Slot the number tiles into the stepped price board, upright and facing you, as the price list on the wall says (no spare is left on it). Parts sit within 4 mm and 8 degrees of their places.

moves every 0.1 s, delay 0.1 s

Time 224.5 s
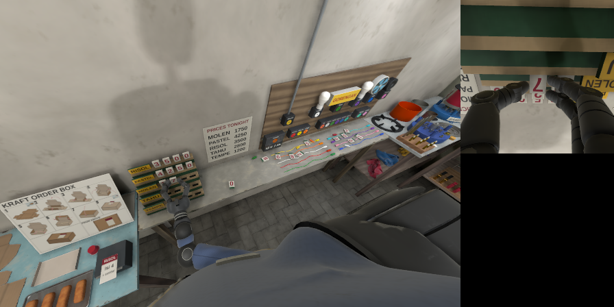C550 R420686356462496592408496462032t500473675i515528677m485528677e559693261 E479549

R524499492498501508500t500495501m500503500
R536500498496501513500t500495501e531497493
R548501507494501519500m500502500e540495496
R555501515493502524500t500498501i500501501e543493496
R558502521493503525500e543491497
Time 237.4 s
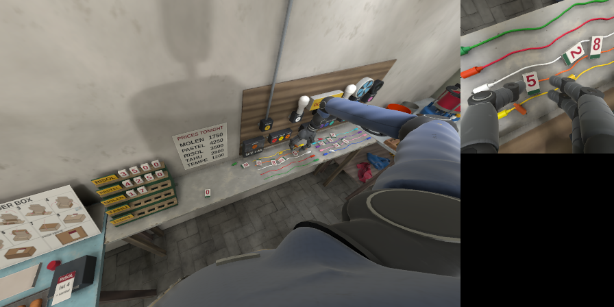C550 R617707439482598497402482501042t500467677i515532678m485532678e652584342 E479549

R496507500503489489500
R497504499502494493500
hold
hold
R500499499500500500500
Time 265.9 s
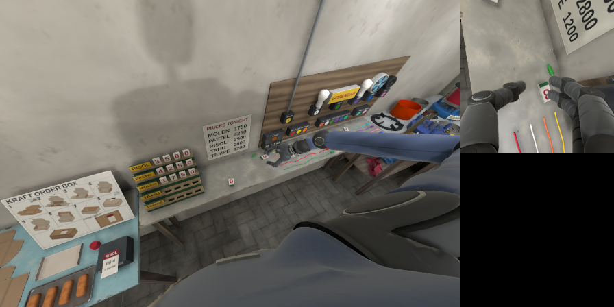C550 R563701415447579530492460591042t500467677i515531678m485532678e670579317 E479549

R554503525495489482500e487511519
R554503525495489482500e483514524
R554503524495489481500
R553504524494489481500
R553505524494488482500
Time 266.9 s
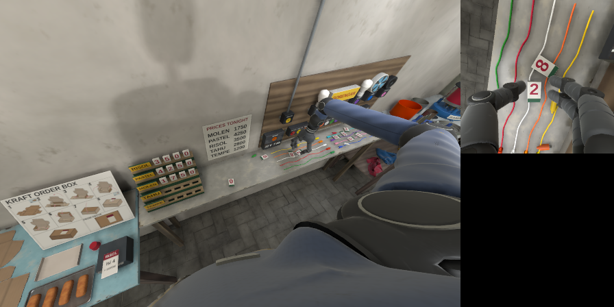C550 R622708439495600501443496582042t500467677i515531678m485532678e653589338 E479549

R502505502
R499503500
hold
R498500499
hold
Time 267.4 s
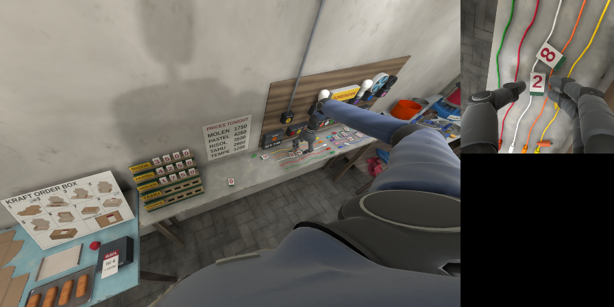C550 R626711440500600500441500581042t500467677i515531678m485532678e651591340 E479549

hold
hold
R497501498
R496505497500501499500
R497509498
R499511499
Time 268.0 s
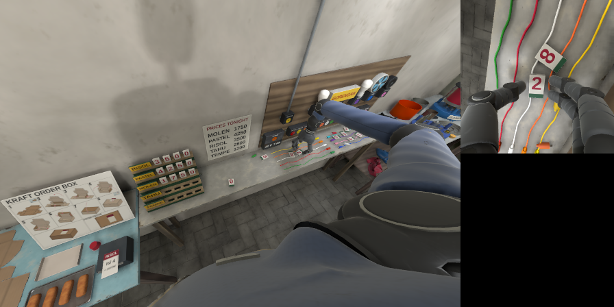C550 R625712440500600500441500581042t500467677i515531678m485532678e650592341 E479549

R500509499t500504499i500497499m500497499
R500506498t500502500i500498500m500498500
Rt500505499i500496499m500496499
Rt500510497i500492498m500492498
R500500498500500500500
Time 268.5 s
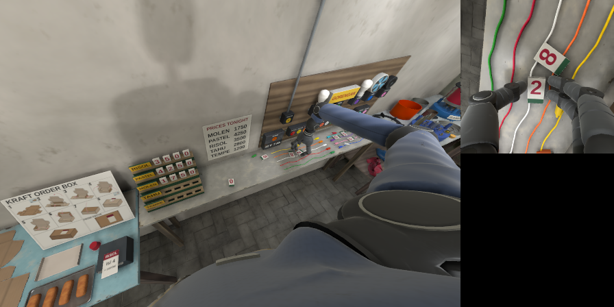C550 R625717440500600500442500581038t500469676i515529678m485530678e649594341 E479549

Rt500509498i500493499m500492499
Rt500511497i500491498m500491498
Ri500491498
Rt500512497i500489498m500490498
hold
Rt500512496
R500500498t500513496i500489497m500489497
hold
R500497498
R499494498500500500500
R497489497
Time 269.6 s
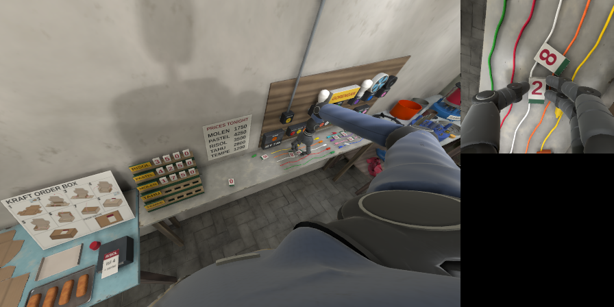C550 R625717440500600500442500581028t500474676i515525677m485525677e649594341 E479549

R493485494501501502500
R483482488503503505500
R472481482504504507500e518487484
R460482476505506510500
R451484471506507513500
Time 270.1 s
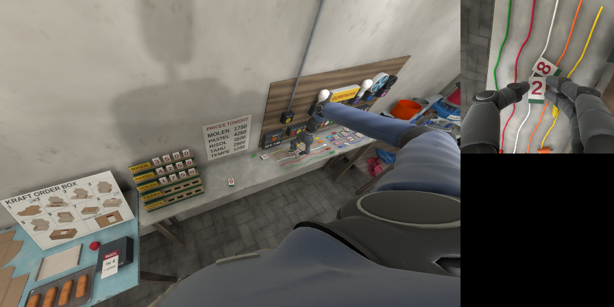C550 R618710436495600504445494583028t500474676i515525677m485525677e655589335 E479549

R447486468507508515500
R445488468507508516500
R445490468506508516500
R445491468506508517500
R444493467506507517500
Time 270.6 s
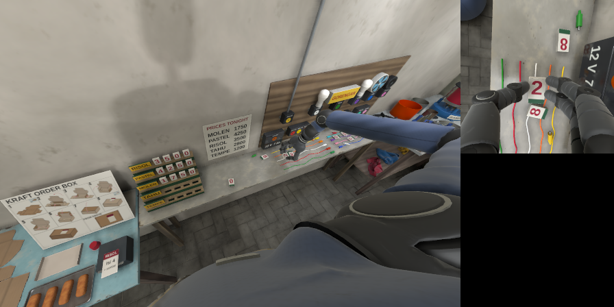C550 R590703421473595518461473588028t500474676i515525677m485525677e667579322 E479549

R445494466506507517500
R445495466505508518500
R445496466505508518500
R444497467505508518500
R444496467505509518500e500510496
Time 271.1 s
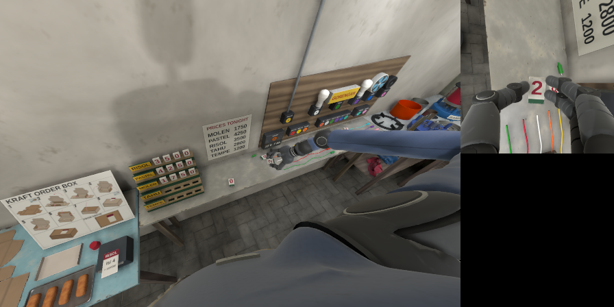C550 R560701404451581531484456589028t500474676i515525677m485525677e672574315 E479549

R444496468505509518500
R443496469505508518500
R443497468504508518500
R443496468504508518500
R443496469504508518500
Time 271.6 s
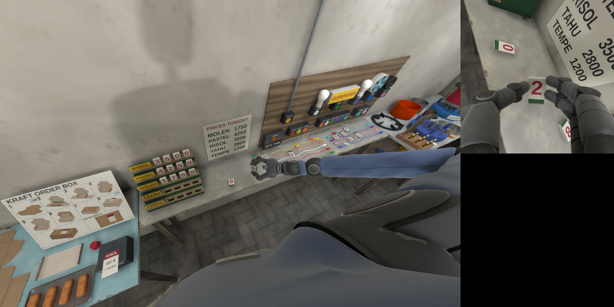C550 R530699388434560545513450585028t500474676i515525677m485525677e671586313 E479549

R443496469503509518500
R442496470503509518500e477566486
R442496470502509517500
R444496472502509516500e467569483
R446496473501509515500e463567481
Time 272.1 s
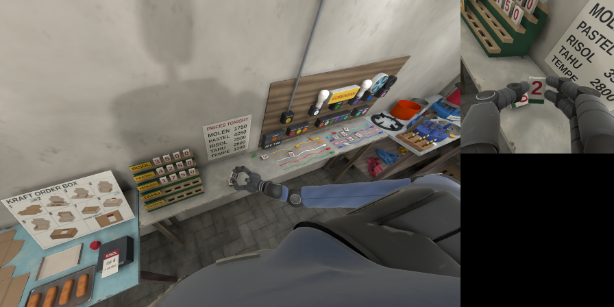C550 R500697373427536558541455579028t500474676i515525677m485525677e660619307 E479549

R448495475501509515500e459566477
R449495476501509514500e455564472
R450494478501509513500e452560469
R451494479500509513500e449557468
R452495481500509513500e446553467
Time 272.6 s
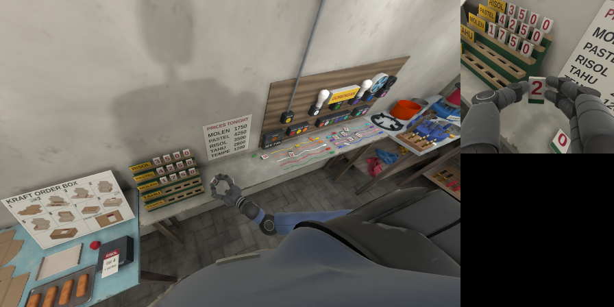C550 R473694361431517570564468570028t500474676i515525677m485525677e637654294 E479549

R452495481500509512500e443548466
R452494481500509511500e440543466
R453495482500509511500e438539466
R453496483500509511500e435535466
R452496483500509511500e432530466
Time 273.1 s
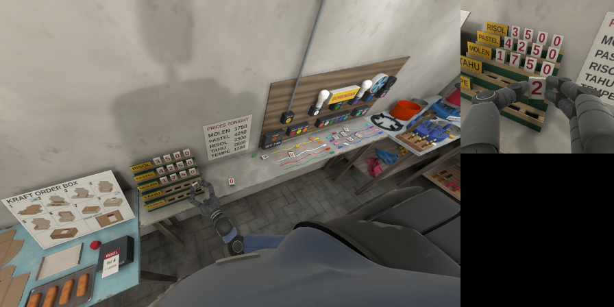C550 R448691352441503581580485559028t500474676i515525677m485525677e606680276 E479549

R452497485499509511500e430525467
R452498486499509510500e429520469
R452498489500509510500e429515472
R454500493500508509500e431510476
R460502498499507507500e440506482
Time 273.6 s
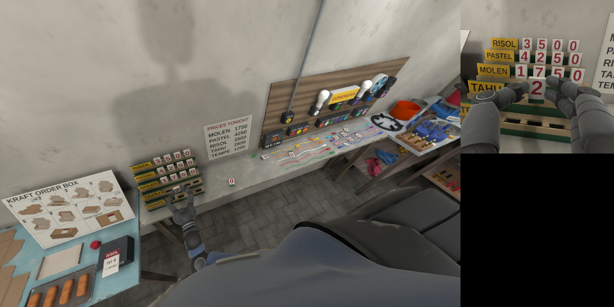C550 R424690345456493589590502544028t500474676i515525677m485525677e569693259 E479549

R472503503499505505500e458503491
R484503506
R494502506
R497501504
hold
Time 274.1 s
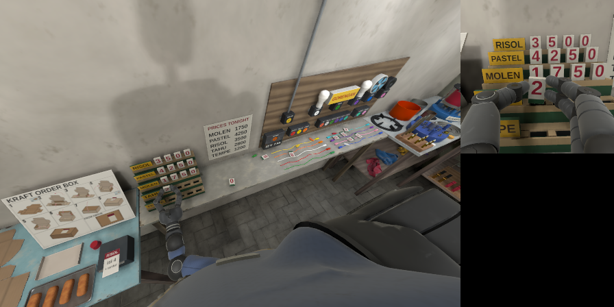C550 R411692347463490593592509538028t500474676i515525677m485525677e550694254 E479549

R499499499500500500500
hold
hold
hold
R500500500
R500501501
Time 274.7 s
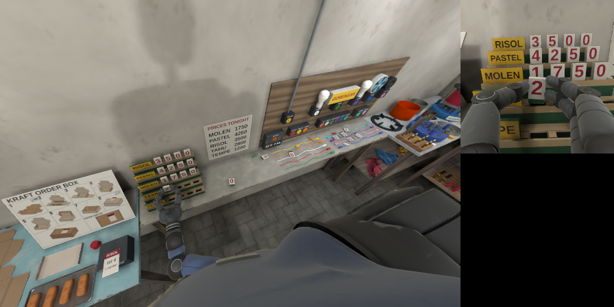C550 R411692348463490593592509538028t500474676i515525677m485525677e549694255 E479549

R501501503
R501502502
R500502500501499500500
R499502499
R499502499
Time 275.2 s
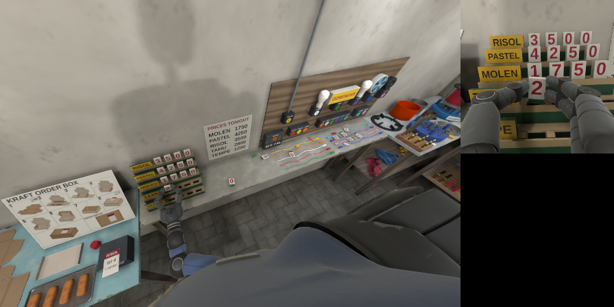C550 R411693349463490592592509538028t500474676i515525677m485525677e550694255 E479549

hold
R499501499
R499502499
R500504499
R500505499
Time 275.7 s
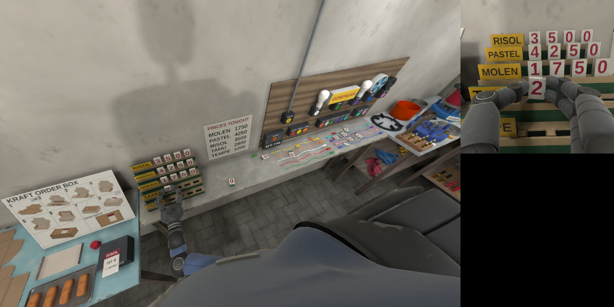C550 R411695349463490592592509538028t500474676i515525677m485525677e550694256 E479549

R499504499t500512496i500490497m500492498
R499502499t500506498i500496499m500496499
Rt500499500i500501500m500501500
Rt500498500i500502500m500502500
hold
hold
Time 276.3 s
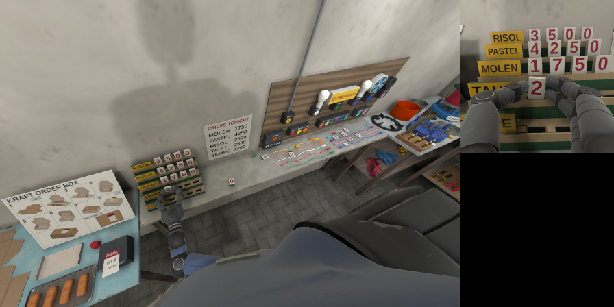C550 R411697349463489592592509538031t500472676i515526678m485526677e549694255 E479549

hold
Rm500502500
hold
Rt500499500
hold
Rm500502500
R500500497
R501500494m500503501
R505499491500500499500
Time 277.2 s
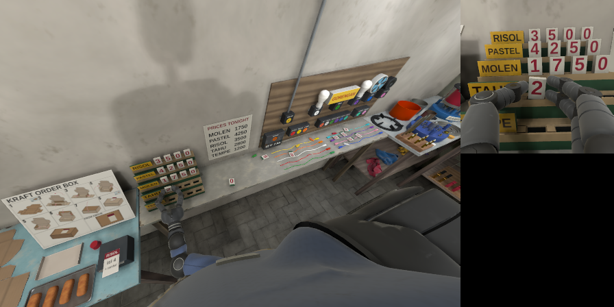C550 R411697349463489592592509538033t500472676i515527678m485527677e549694255 E479549

R510498488500499498500t500498500i500502500m500504501e515499500
R521497490501496496500t500497500i500503500m500504500e535498509
R534497495503493492500t500497500i500504500m500502500
R546498502504489489500t500497501m500501500e577491513
R553499509505486486500e588484501
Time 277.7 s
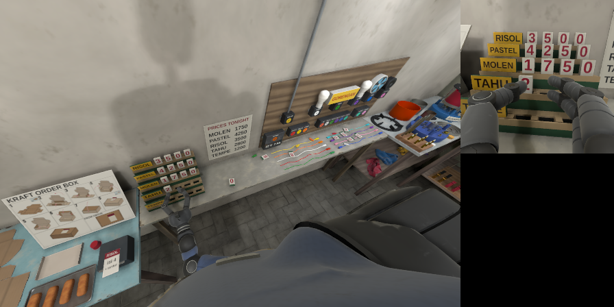C550 R423696345455491589589500545039t500469676i515530678m485531678e564693258 E479549

R552500513506486486500e584479494
R546500514506487487500e574476502
R541500514505487488500e568473521
R540500515505488488500m500501500e567468537
R541501517505488488500
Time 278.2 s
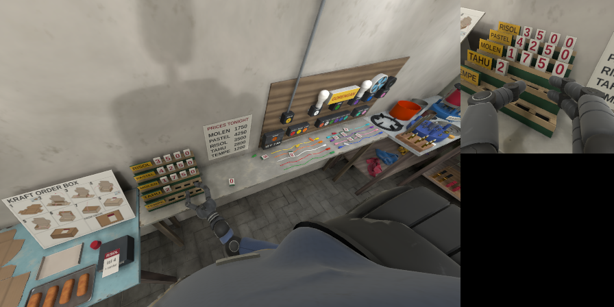C549 R446697352434498575573475564042t500467677i515531678m485531678e604683261 E479549

R541501518504488487500
R540500518504488487500
R540500518505488487500
R540501519505487487500e551445546
R542501520504487486500e548440546
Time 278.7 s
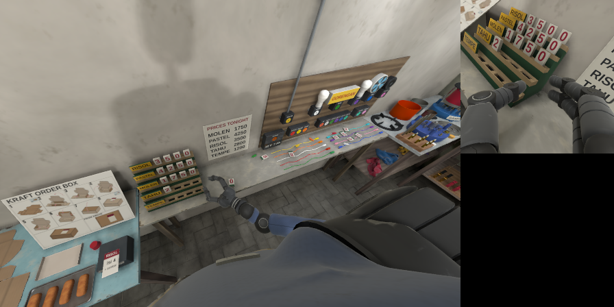C550 R468698361420510559549455574042t500467677i515531678m485532678e634661282 E479549

R544501523504487486500
R546502524504486485500
R548502525505485483500
R551501527505485482500
R553501529505484481500
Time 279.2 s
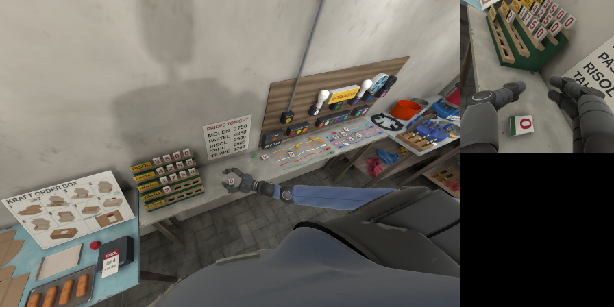C550 R492700373413529540515439578042t500467677i515531678m485532678e656629303 E479549

R554501530505483481500
R555501530505483481500
R554500530505483481500
R554500529504483481500
R554500529504484481500
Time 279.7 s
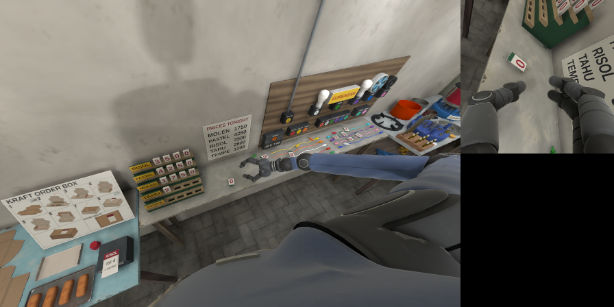C550 R521702389419556519471434569042t500467677i515531678m485532678e665599315 E479549

R553499529505484481500
R553499529505484481500e496483517
R552499529505484481500
R552500529505484481500
R552500527504484481500
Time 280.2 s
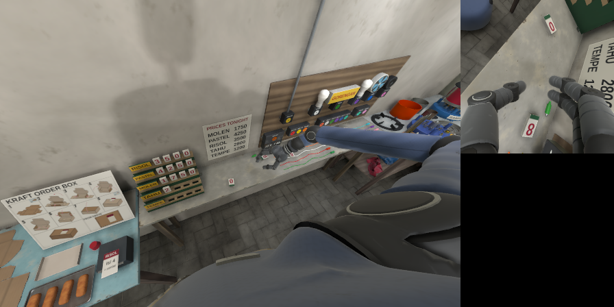C550 R552702404438579505433445549042t500467677i515531678m485532678e665586322 E479549

R552500527504484481500
R551501528504484481500
R550502528504484481500
R550503528504484482500
R550504528504484482500
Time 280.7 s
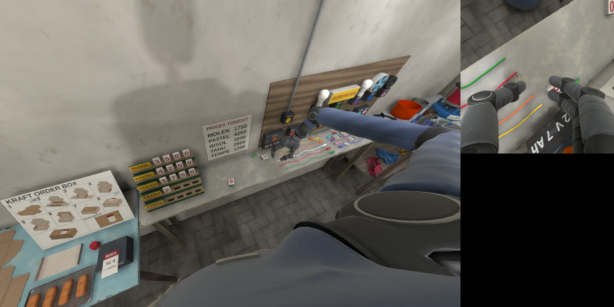C550 R581704419467594498408468523042t500467677i515531678m485532678e660586331 E479549

R549506528504484481500
R547508526504485482500
R539509522503487485500
R529509516503490488500e486504516
R516508510502494492500
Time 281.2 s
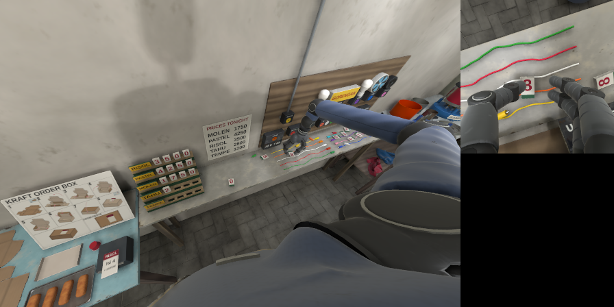C550 R608708433494600498400494496042t500467677i515531678m485532678e653588339 E479549

R506506505502497495500
R500504501
R499502500
R498500499500500500500
hold
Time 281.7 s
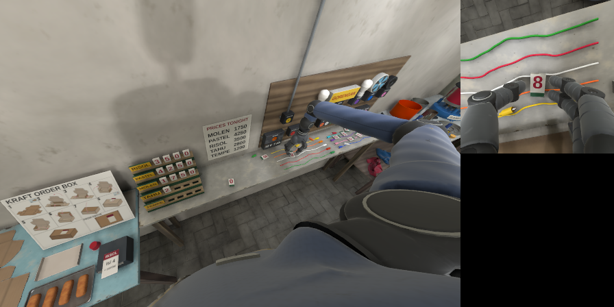C550 R611711435500600500400500492042t500467677i515531678m485532678e651589341 E479549

R499498499
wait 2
R500503498
R500507497500499500500
R499509498
R499508499t500502500i500498500m500497500
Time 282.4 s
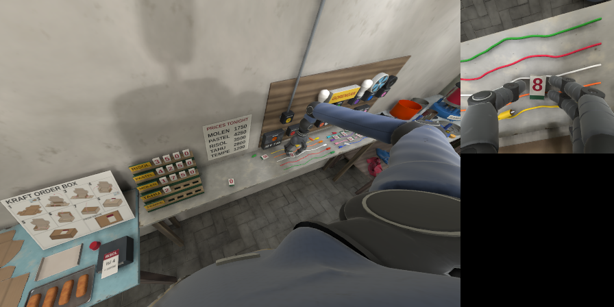C550 R611713435500600500400500492042t500467677i515531678m485532678e650589341 E479549

R499507499t500504499
R499506498t500502500m500498500
Rt500505499i500497500m500497500
Rt500499500i500500501m500500501
hold
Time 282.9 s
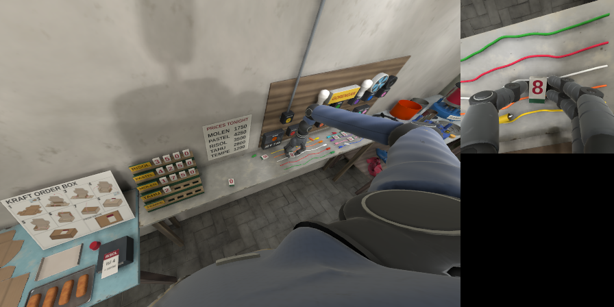C550 R611717435500600500400500491036t500471676i515529678m485529678e650591342 E479549

Rt500504500i500496500m500496500
Rt500504500i500495500m500495500
hold
Rt500499500i500500501m500495500
Rt500505499i500497499m500497499
Rt500511497i500492498m500493498
Rt500516495i500489496m500490496
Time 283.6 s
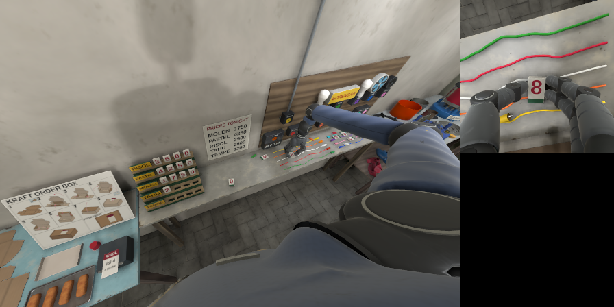C550 R611716435500600500400500491031t500472676i515525678m485525678e650591342 E479549

Rm500490497
Rt500515495i500488496m500489496
Rm500489497
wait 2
R499498498
R498494498
R496489497500501501500
R493484495500502502500
R483481490498505505500
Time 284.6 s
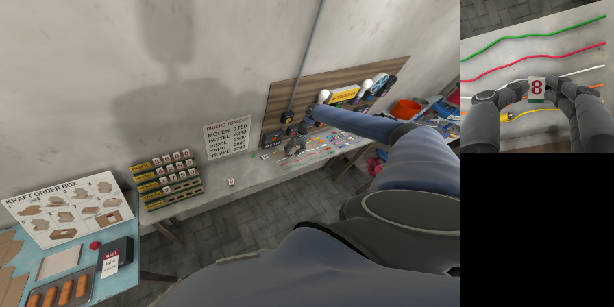C550 R610715434500600500400500492028t500474676i515524678m485525678e650590341 E479549

R472480485497508509500
R460482479496511513500
R451484474495514515500
R446488471495515517500
R446490471495516518500
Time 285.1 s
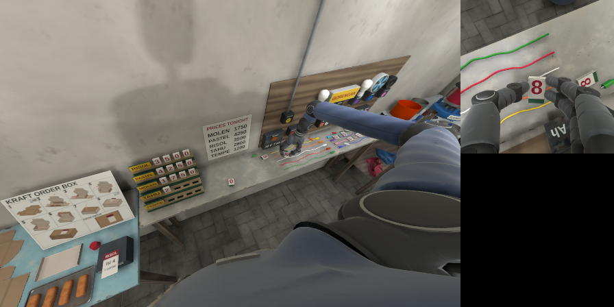C550 R593706426482598496402483509028t500474676i515524678m485525678e654588337 E479549

R446491470495516519500
R444493470495516519500e513499482
R445495470495517520500e513498482
R444496470494517520500
R445496470494516520500
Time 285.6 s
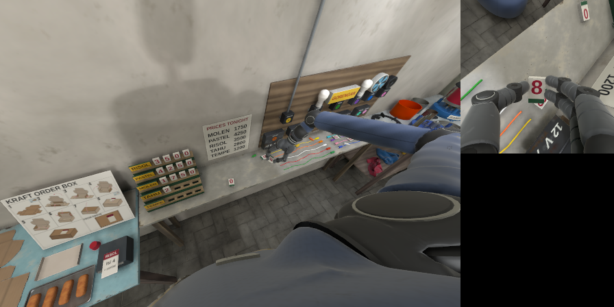C550 R563703411452587498419456539028t500474676i515524678m485525678e661587328 E479549

R444497469495516520500
R444497469495517520500
R444496468495517520500
R445496468495517520500
R445496467495518520500e501522484
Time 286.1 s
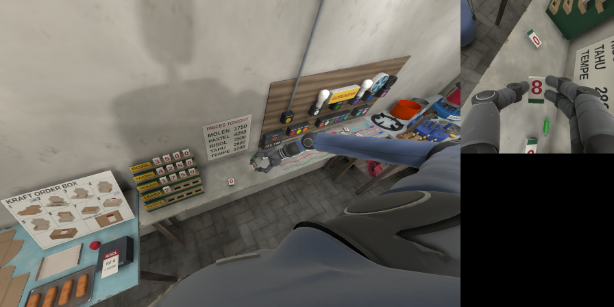C550 R534701396426567508452440564028t500474676i515524678m485525678e665591319 E479549

R445496466495519520500
R444496466495519521500
R444496466495519521500
R445495466495519520500
R447495467495518519500
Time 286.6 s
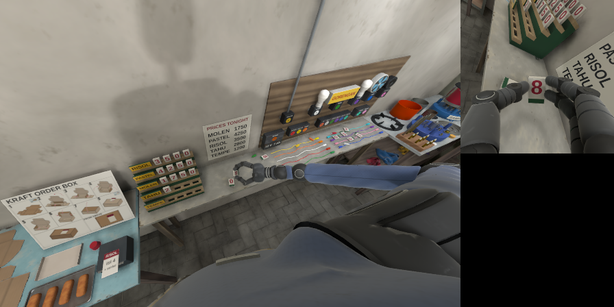C550 R504699379413540529498438579028t500474676i515524678m485525678e663610310 E479549

R449495469496517518500e473563471
R452495471496517517500e468562470
R453496473495517516500e462560475
R453496474495517516500e455556484
R452496476495517516500e448554493
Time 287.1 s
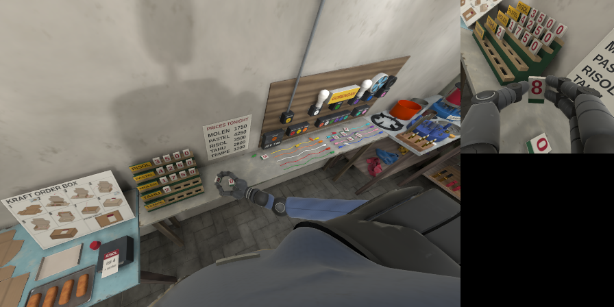C550 R478696365417517553540452578028t500474676i515524678m485525678e648642296 E479549

R451495477495517515500e440554496
R453496479496516514500e438552488
R457496483496514513500e439549475
R460495485496513512500e440545465
R461495486496513511500e438542462
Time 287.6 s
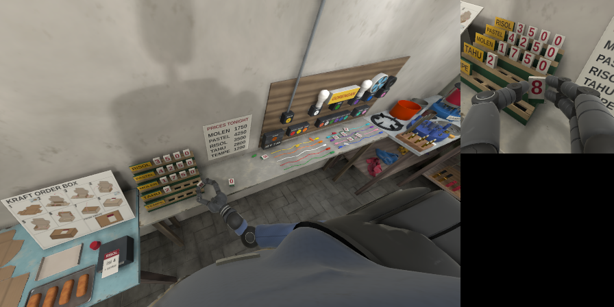C550 R455693355433502574571474566028t500474676i515524678m485525678e618670289 E479549

R461495488497513510500e434537462
R460496491497513510500e431532463
R459496493496513511500e429527463
R458497496496513511500e426522466
R462498500497511509500e432516473
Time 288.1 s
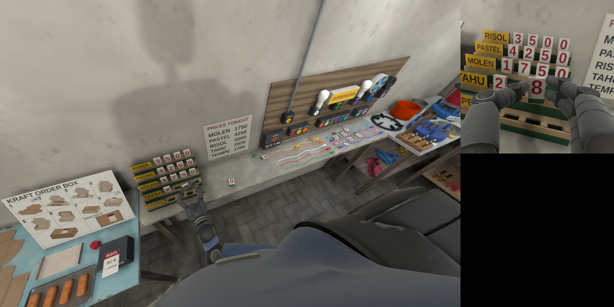C550 R435691350452496587587494548028t500474676i515524678m485525678e584689270 E479549

R473500504498507506500e453508485
R485501506499504503500e474503496
R493501506
R497501504
hold
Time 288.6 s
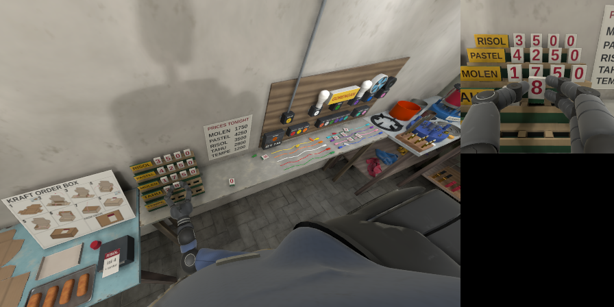C550 R424692353463494593593505537028t500474676i515524678m485525678e562693263 E479549

hold
hold
hold
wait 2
R499501500499500500500
R499503501
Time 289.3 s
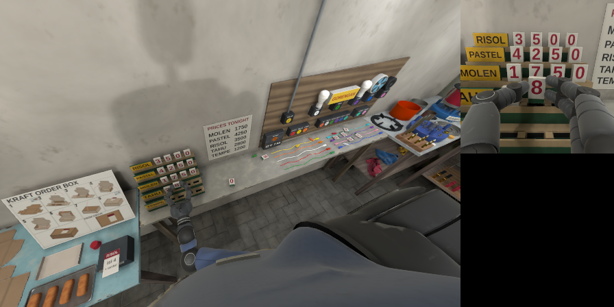C550 R423692354463495593593505537028t500474676i515524678m485525678e561693263 E479549

R499503500
R500503499
R500502499
R499502499
R499501499
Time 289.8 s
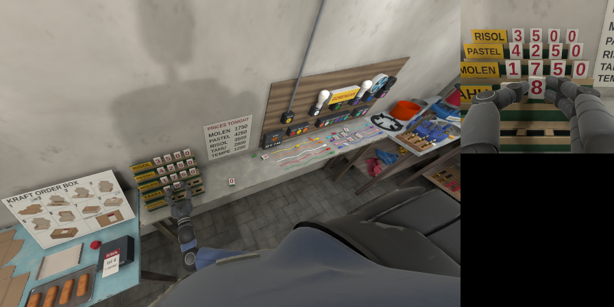C550 R423694354463495593593505537028t500474676i515524678m485525678e561693263 E479549

R500502499
R500503499
R499504499
R499504499
R500504499t500510497i500493498m500493498
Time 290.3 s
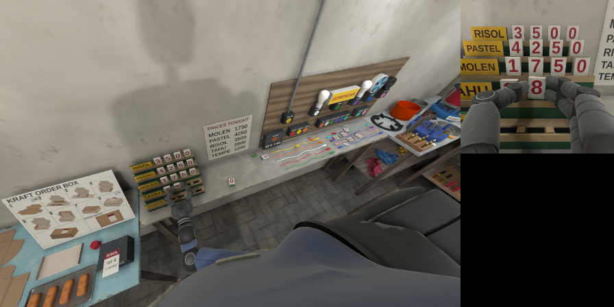C550 R423696354463495593593505537028t500474676i515524678m485525678e561693262 E479549

Rt500502500i500498500m500498500
Rt500499500i500501500m500501500
R499499499t500498500i500503500m500503500
hold
Ri500501500m500502500
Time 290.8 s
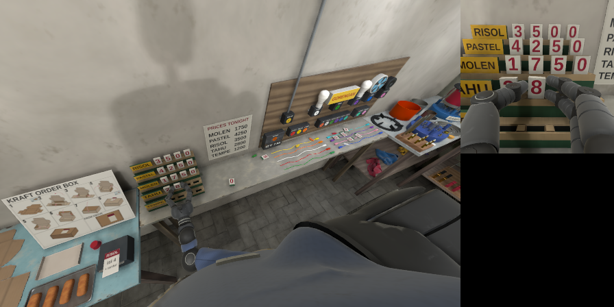C550 R423697354463495593593505537032t500471676i515526678m485526678e561693262 E479549

hold
Rt500500499m500502500
hold
hold
Rm500502501
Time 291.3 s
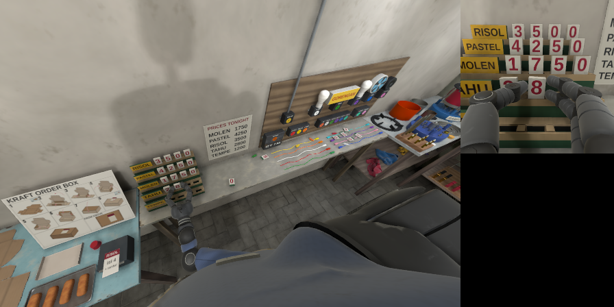C550 R423697354463495593593505537033t500471676i515527678m485526677e561693262 E479549

Rm500503501
hold
hold
R501499496
R503499493
